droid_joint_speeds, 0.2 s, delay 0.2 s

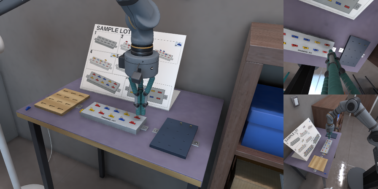R joints 20 -4 52 84 -13 50 -89, 633 -176 64, 2 -1 -100, 87 -50 3, 2. Torso joints 773. Base. Camera 84 -426 441, 81 36 -46, 43 -90 4

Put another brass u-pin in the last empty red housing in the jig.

[-0.01, -0.01, 0.00, -0.01, -0.02, 0.06, 0.00, 1.00, 0.000, 0.000, 0.000, 0.00]
